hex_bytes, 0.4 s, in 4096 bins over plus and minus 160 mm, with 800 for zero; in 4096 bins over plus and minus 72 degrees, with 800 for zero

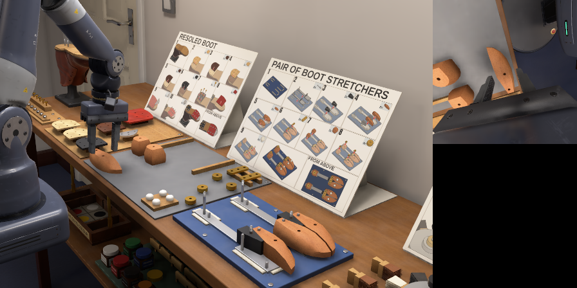R -284 523 1317, -8 99 -6, -81 -10 -58, 51. Base. Camera 577, 1 36 93, 100 -2 0

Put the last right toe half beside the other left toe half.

80C7FE824800800800890800800800
